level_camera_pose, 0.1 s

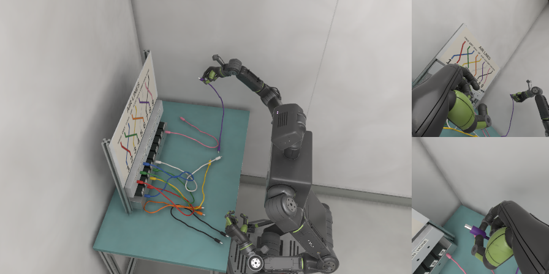R -38 1398 1546, -68 69 -25, -15 20 97, 1, tips 19 35 106, 18 58 108, 6 45 62, -10 44 56, -22 42 51. L 112 1496 827, 10 -9 99, 87 49 -4, 17, tips 17 -25 106, 17 -69 108, 6 -44 75, -10 -40 66, -21 -39 59. Base. Camera 1746, -1 77 64, 100 2 0
R490849636432569475485520597001t500500500i500500500m500500500r500500500l500500500 L528874457510491599587549496017t500500500i500500500m500500500r500500500l500500500 B500500500

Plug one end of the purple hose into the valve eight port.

R485863632437573473488525596000t501520488i505479485 Ll500500499
